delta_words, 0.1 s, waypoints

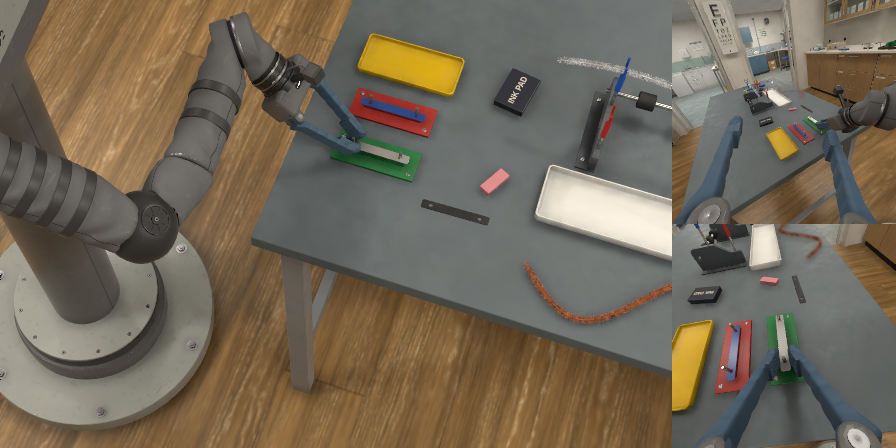R 37 1434 913, 71 65 -26, -34 0 -94, 13. L -57 1214 1200, 70 24 -67, -71 33 -62, 124. Camera 2265, 1 88 47, 100 -1 0

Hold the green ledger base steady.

R down 6 tipaway 0 close 13
